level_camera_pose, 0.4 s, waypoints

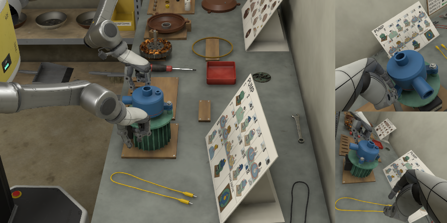R -140 1021 1252, 0 100 0, 75 0 66, 9, tips 16 32 134, 17 69 136, 7 47 81, -11 44 71. L -144 1075 1596, -1 99 -12, -100 0 10, 4, tips 16 -36 134, 17 -66 134, 7 -47 72, -11 -44 64. Base. Camera 1246, -2 59 81, 100 4 0
R465755563500600500575500566009t500500500i500500500m500500500r500500500 L464769649499599488400500510004t500500500i500500500m500500500r500500500 B500500500

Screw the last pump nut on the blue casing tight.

Rr500500499 L464769649505599489408500461008t499503500i499498501m500501503r500500504
